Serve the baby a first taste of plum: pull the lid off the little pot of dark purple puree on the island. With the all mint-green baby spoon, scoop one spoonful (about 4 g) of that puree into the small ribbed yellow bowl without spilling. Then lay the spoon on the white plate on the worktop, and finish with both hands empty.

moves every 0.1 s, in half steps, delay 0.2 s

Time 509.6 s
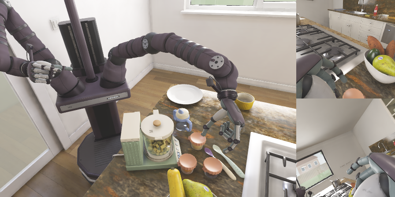C536 R414575406598520505512459410082t515475637i515609641m507535580r491532570l478532563e320529490 L548626354449579466445500583049t515503640i515413640m507465580r491468570l477468563e499575460

L499560461
L495556467
L492548475
L488540483
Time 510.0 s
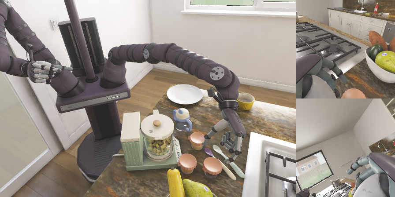C536 R414575406598520504512459410082t515475637i515609641m507535580r491532570l478532563e320529490 L548634348449579466445500583049t515503640i515413640m507465580r491468570l477468563e500587454

L487532490
L489524494
L490514498
hold
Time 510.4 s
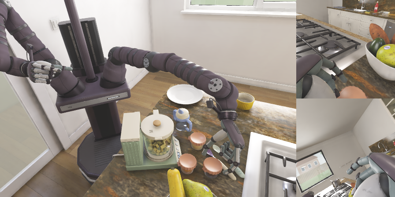C536 R414575406598520504512459410082t515475637i515609641m507535580r491532570l478532563e320529491 L547642345449579466445500583049t515503640i515413640m507465580r491468570l477468563e499594451

hold
hold
hold
hold
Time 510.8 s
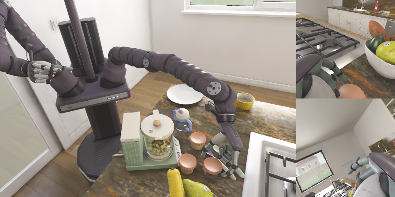C536 R414575406598520505512459410082t515475637i515609641m507535580r491532570l478532563e320529491 L546644344449579466445500583049t515503640i515413640m507465580r491468570l477468563e499594451

L498500501t500494495i500512484
Lt500487485
Lt500488490i500504498
Lt500494500i500502506m500500498r500500498l500500498
Lt500497505i501505505m500500496r500500496l500500497
Lt500495501i501510495m500500496
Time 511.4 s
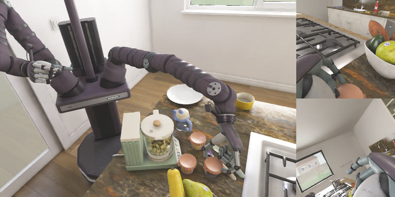C536 R414575406598520505512459410082t515475637i515609641m507535580r491532570l478532563e320529490 L546644344449579466445500583034t516492628i515422628m507465580r491468570l477468563e499595451

L496506502t500492496i500509495m500500496r500500496l500499497
L496506502t500491495i500509495m500500496r500499497l500499497
Lt500490497m500500496r500499497l500499497
Li500511497m500500496r500499497l500499497
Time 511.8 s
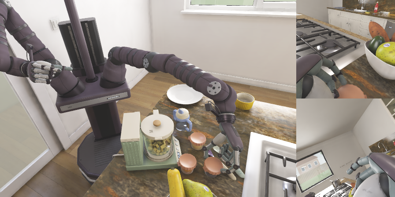C536 R414575406598520505512459410082t515475637i515609641m507535580r491532570l478532563e320529490 L546644344449579465445501583034t516493631i516424630m507465575r491468565l477468559e499595451

Lt499491499i501513497m500499497r500499497l500499497
Lt500489499m500499497
Lt500488499i501514496m500499498r500499498l500499498
hold
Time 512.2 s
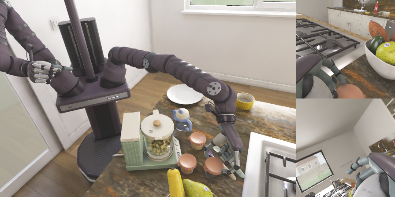C536 R414575406598520505512459410082t515475637i515609641m507535580r491532570l478532563e320529490 L546644344449579465445501583033t515492629i515423630m507465570r491466561l477466555e499595451

Lt500494499i500507498
Lt501500500i501500500m500500501r500501501l500501501
Lt500502504i500498504
Lt499504507i500496507
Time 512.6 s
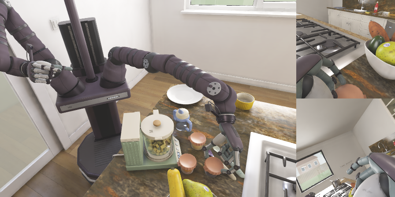C536 R414575406598520505512459410082t515475637i515609641m507535580r491532570l478532563e320529490 L546644344449579465445501583034t515492629i515423630m507464568r491465559l477465553e499595451

Lt499507510i500494510m500501503r500500503l500501502
Lt502509506i499491508m500501506r500501506l500501505
Lt501507503i499492505m500501507r500501507l500501506
Lt501505501i499493503m500500506r500501505l500501505
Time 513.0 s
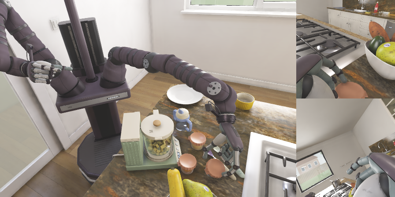C536 R414575406598520505512459410082t515475637i515609641m507535580r491532570l478532563e320529490 L546644344449579465445500583044t515499638i516415639m507464571r491466562l477467556e499595451

Li500499500m500500504r500500503l500501503
Lt499502500i500503498m500500503r500500502
Li500504498l500500501
hold
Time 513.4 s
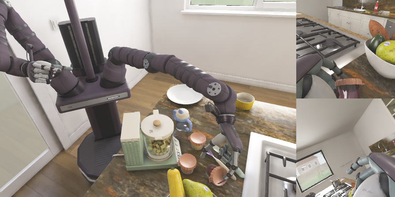C536 R414575406598520505512459410082t515475637i515609641m507535580r491532570l478532563e320529491 L546644344449579466445500583054t516505640i515408642m507465578r491468569l478468562e499595451

hold
hold
hold
hold
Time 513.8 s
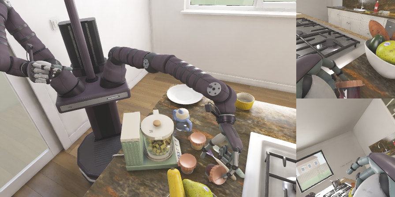C536 R414575406598520505512459410082t515475637i515609641m507535580r491532570l478532563e320529491 L546644344449579466445500583053t515506640i515410641m507465580r491468570l477468562e499595451

hold
hold
L497498503
hold
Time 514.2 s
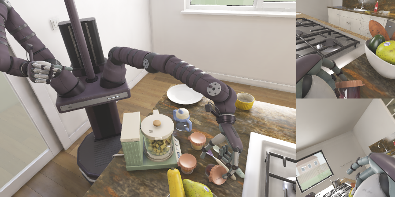C536 R414575406598520505512459410082t515475637i515609641m507535580r491532570l478532563e320529490 L546644344449579466445500583053t515506640i515410641m507465580r491468570l477468562e499595451

hold
hold
L496496506
L495494509
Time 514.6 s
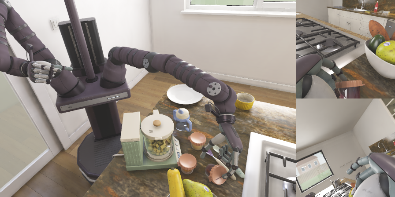C536 R414575406598520505512459410082t515475637i515609641m507535580r491532570l478532563e320529490 L546644344449579466445500583053t515506640i515410641m507465580r491468570l477468562e499595451

L493490509
L494488511
L494486511i500501499
L493486514i500501500
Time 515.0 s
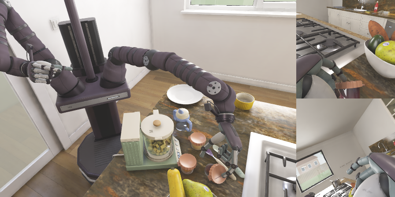C536 R414575406598520505512459410082t515475637i515609641m507535580r491532570l478532563e320529490 L546644345449579466445500583053t515506640i515410641m507465580r491468570l477468562e499592452

L491486515
L492486517
L492486517
L492488517
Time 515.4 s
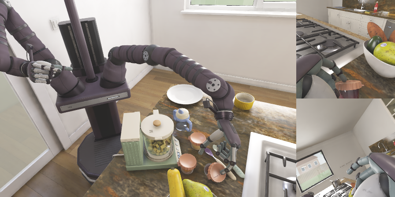C536 R414575406598520505512459410082t515475637i515609641m507535580r491532570l478532563e320529490 L545642347449579466445500583053t515506640i515411641m507465580r491468570l477468562e499587454

L490490517
L491490519
L491490519
L491492519
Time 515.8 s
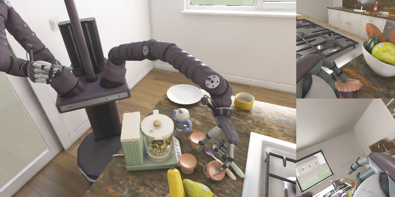C536 R414575406598520505512459410082t515475637i515609641m507535580r491532570l478532563e320529490 L544640349449579466445500583053t515506640i515411641m507465580r491468570l477468562e499581456

L492494517
L492496517
L494496516
L493498514
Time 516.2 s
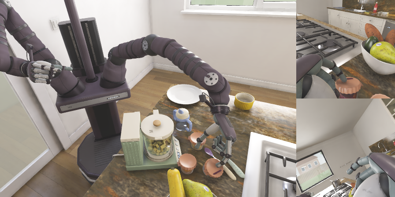C536 R414575406598520505512459410082t515475637i515609641m507535580r491532570l478532563e320529490 L543639352449579466445500583053t515506640i515411641m507465580r491468570l477468562e499576459

L496496510
hold
hold
hold
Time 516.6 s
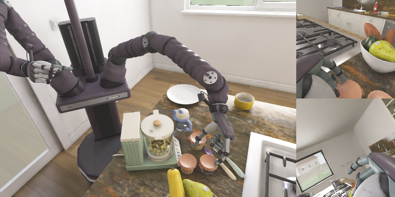C536 R414575406598520505512459410082t515475637i515609641m507535580r491532570l478532563e320529490 L542639353449579466445500583053t515506640i515411641m507465580r491468570l477468562e499574461

L499498494
L500498485
L502498473
L502500469
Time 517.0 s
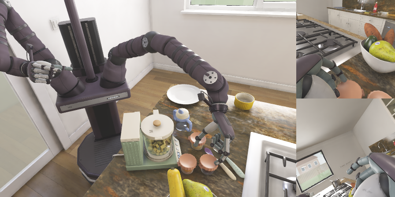C536 R414575406598520505512459410082t515475637i515609641m507535580r491532570l478532563e320529490 L542639353449579466445500583053t515506640i515411641m507465580r491468570l477468562e499574461

L503508471
L500518478
L497526488
L498530494
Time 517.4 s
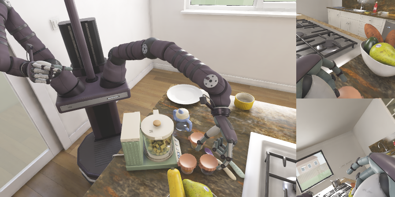C536 R414575406598520504512459410082t515475637i515609641m507535580r491532570l478532563e320529490 L542640348449579466445500583053t515506640i515411641m507465580r491468570l477468562e499580457

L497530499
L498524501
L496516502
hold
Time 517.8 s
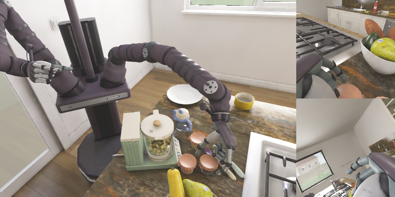C536 R414575406598520505512459410082t515475637i515609641m507535580r491532570l478532563e320529490 L542645347449579466445500583053t515506640i515411641m507465580r491468570l477468562e499584455

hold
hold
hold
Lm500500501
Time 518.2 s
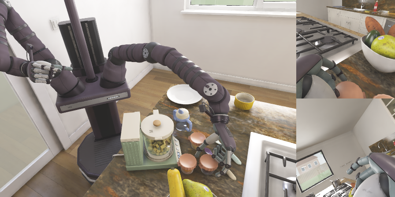C536 R414575406598520505512459410082t515475637i515609641m507535580r491532570l478532563e320529490 L542647347449579466445500583053t515506640i515411641m507465580r491468570l477468562e499584455

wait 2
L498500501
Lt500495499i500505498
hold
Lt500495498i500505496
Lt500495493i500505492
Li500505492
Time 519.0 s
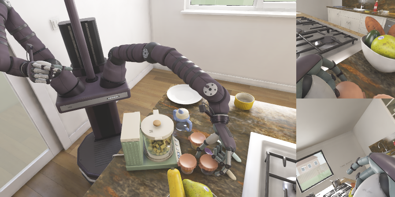C536 R414575406598520505512459410082t515475637i515609641m507535580r491532570l478532563e320529490 L542647347449579466445500583046t515501639i515415639m507465580r491468570l477468562e499584455

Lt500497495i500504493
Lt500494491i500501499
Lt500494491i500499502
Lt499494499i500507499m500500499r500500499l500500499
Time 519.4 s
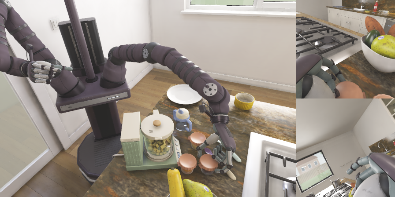C536 R414575406598520505512459410082t515475637i515609641m507535580r491532570l478532563e320529490 L542647347449579466445500583038t515496632i515421630m507465580r491468570l477468562e499584455

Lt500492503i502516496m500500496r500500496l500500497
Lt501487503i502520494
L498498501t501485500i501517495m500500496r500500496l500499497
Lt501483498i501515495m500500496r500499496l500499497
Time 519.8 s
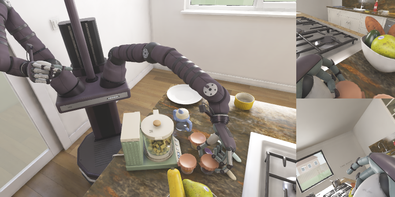C536 R414575406598520505512459410082t515475637i515609641m507535580r491532570l478532563e320529490 L542647347449579466445500583035t515494628i515422630m507465578r491468568l478468561e499584455

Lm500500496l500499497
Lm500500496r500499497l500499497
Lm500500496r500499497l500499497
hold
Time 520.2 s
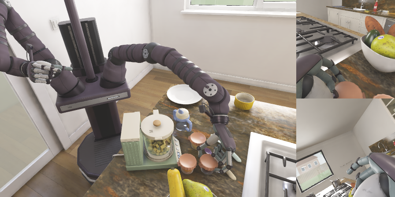C536 R414575406598520505512459410082t515475637i515609641m507535580r491532570l478532563e320529490 L542647346449579466445500583035t515494629i515423630m507465573r491467563l477467557e499585455

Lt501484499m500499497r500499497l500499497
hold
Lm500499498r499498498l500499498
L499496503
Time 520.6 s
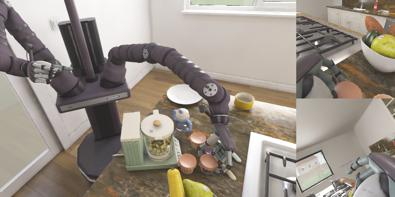C536 R414575406598520505512459410082t515475637i515609641m507535580r491532570l478532563e320529490 L542647346449579466445500583035t515494629i515423630m507464568r491465559l477466553e499585455

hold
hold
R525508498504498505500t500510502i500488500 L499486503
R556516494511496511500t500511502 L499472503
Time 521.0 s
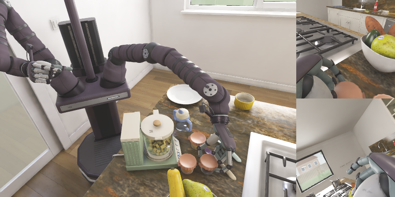C536 R414575406598520505512459410082t515475637i515609641m507535580r491532570l478532563e320529490 L542647346449579466445500583036t515494629i515423630m507463566r490464557l477465552e499584455

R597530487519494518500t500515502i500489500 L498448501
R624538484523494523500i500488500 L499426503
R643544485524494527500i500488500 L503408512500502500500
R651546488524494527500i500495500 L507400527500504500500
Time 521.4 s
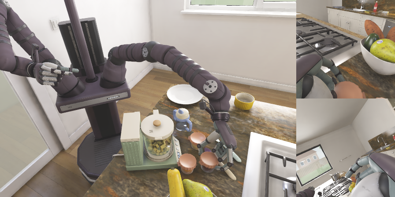C536 R424578404596525508517465408062t515489640i515596641m507535580r491532570l478532563e321528486 L542642346449579466445500583036t515494629i515423630m507463566r490464557l477465552e499583455

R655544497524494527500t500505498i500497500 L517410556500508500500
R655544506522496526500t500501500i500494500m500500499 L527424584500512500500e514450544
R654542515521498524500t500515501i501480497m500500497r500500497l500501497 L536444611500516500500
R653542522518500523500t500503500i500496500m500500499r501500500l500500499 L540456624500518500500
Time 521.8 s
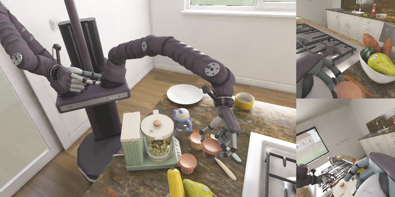C536 R445586402592536516524480405052t515494640i515587641m507535580r491532570l478532563e328529469 L543629350448579466446500584036t515494629i515423630m507463566r490464557l477465552e498577458

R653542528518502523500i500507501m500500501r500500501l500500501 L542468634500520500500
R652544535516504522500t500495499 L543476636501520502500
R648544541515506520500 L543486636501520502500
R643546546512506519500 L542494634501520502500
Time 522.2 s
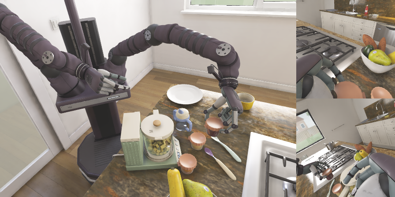C536 R473594405586546522527496404044t515500640i515582641m507535579r491532570l478532562e342532454 L550621371446579472455501589036t515494629i515423630m507463566r490464557l477465552e502568468

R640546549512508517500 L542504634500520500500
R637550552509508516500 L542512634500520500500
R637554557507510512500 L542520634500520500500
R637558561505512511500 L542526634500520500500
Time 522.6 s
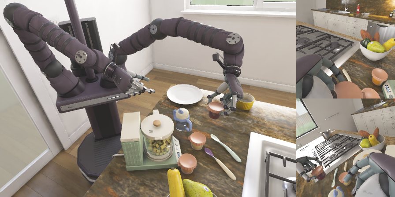C536 R496603412582553524524506403047t515498640i515585641m507535580r491532570l478532563e364534451 L558621392443579478464500593036t515494629i515423630m507463566r490464557l477465552e508565479

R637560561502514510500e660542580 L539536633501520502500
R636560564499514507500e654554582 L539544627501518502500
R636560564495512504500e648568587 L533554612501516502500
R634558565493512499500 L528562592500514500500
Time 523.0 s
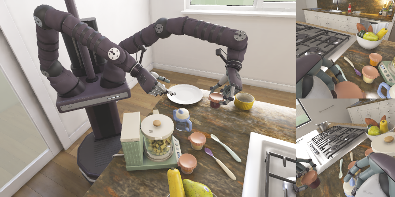C536 R519613421579558521518511402047t515498640i515585641m507535580r491532570l478532563e388538458 L565626414441579484474500597036t515494629i515423630m507463566r490464557l477465552e513566487

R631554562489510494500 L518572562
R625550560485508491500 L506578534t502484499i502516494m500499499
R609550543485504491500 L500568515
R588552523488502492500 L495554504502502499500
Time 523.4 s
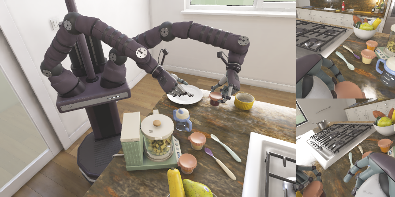C536 R540623431580558515513507401047t515498640i515585641m507535580r491532570l478532563e411549471 L570636428439579488481501598036t515494629i515423629m507463566r490464557l477465552e519572492

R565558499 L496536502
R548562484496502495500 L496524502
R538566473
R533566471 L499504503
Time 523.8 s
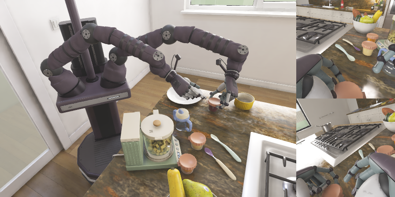C536 R555632434582557511512501401047t515498640i515585641m507535580r491532570l478532563e424564479 L570645429439579489482500598037t516495630i515424629m507462565r490464557l477465552e520576492

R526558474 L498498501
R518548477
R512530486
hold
